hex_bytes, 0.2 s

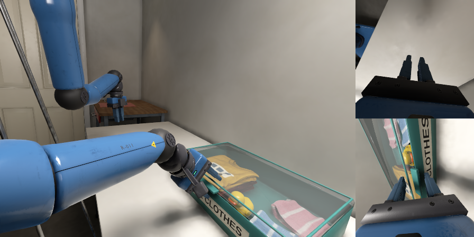R 111 288 428, 65 66 38, -57 75 -33, 49. L -309 227 893, 8 100 4, 50 -8 86, 20. Base. Camera 1169, 1 22 97, 100 -6 0

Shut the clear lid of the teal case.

80081A8148008008007BF800800800800800800C88800800800
